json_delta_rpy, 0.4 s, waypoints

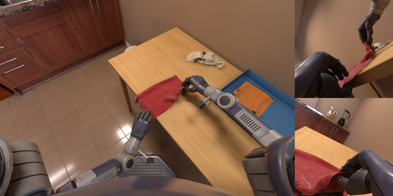R 509 -206 931, 36 34 -87, 81 34 47, 0, tips 20 46 122, 21 58 126, 4 51 124, -13 49 121, -27 51 109. L 355 -14 864, 76 -35 -55, -50 22 -84, 19, tips 15 -30 124, 21 -65 126, 4 -64 125, -12 -63 122, -28 -65 109. Base. Head 0 60. Camera 99 -1 1521, 50 0 -87, 0 -100 0

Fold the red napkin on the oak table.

{"right": {"position": {"x": 0.0, "y": -0.2, "z": -0.1}, "thumb": {"thumb_x": -2.2, "thumb_y": 20.5, "thumb_z": -10.7}, "index": {"index_x": -1.4, "index_y": -18.4, "index_z": -7.7}, "middle": {"middle_x": 0.3, "middle_y": -3.8, "middle_z": -2.3}, "little": {"little_x": -0.1, "little_y": 0.0, "little_z": 0.0}}, "left": {"position": {"x": -0.2, "y": 0.1, "z": 0.0}, "grip": 0.08, "thumb": {"thumb_x": 1.3, "thumb_y": -11.8, "thumb_z": -3.1}, "index": {"index_x": 0.0, "index_y": 7.7, "index_z": -2.0}, "middle": {"middle_x": 0.0, "middle_y": 3.0, "middle_z": -0.6}, "ring": {"ring_x": 0.0, "ring_y": 5.2, "ring_z": 0.1}, "little": {"little_x": 0.9, "little_y": 5.2, "little_z": 0.0}}}
